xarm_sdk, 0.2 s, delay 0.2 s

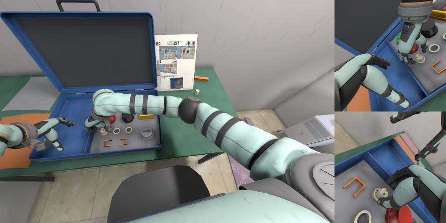R 404 228 840, 0 0 -100, 7 100 0, 36, tips 13 15 105, 18 64 105, 3 63 105. L 360 309 919, -10 0 -99, -99 1 10, 81, tips 13 10 103, 18 -89 104, 3 -89 105. Base. Head -12 49. Camera 149 -13 1324, 52 -13 -85, -20 -98 3
right.set_servo_cartesian([404.4, 227.9, 839.5, -179.8, 0.3, 176.0])
right.set_gripper_position(383)
right.move_thumb(12.8, 14.5, 104.8)
right.move_index(18.2, 63.6, 105.4)
right.move_middle(3.5, 63.3, 105.3)
left.set_servo_cartesian([359.9, 308.7, 918.6, 174.3, -0.2, -90.8])
left.set_gripper_position(850)
left.move_thumb(12.7, 10.3, 103.3)
left.move_index(17.8, -89.0, 104.3)
left.move_middle(3.4, -89.5, 105.3)
base.move(0.0, 0.0, 0.0)
head.move(-11.6, 48.8)

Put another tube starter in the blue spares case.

right.set_servo_cartesian([405.0, 227.9, 853.4, -179.8, 0.2, 176.0])
right.move_thumb(13.0, 14.3, 104.8)
right.move_index(18.1, 63.6, 105.4)
right.move_middle(3.5, 63.4, 105.3)
left.set_servo_cartesian([359.9, 308.6, 918.6, 174.2, -0.2, -90.8])
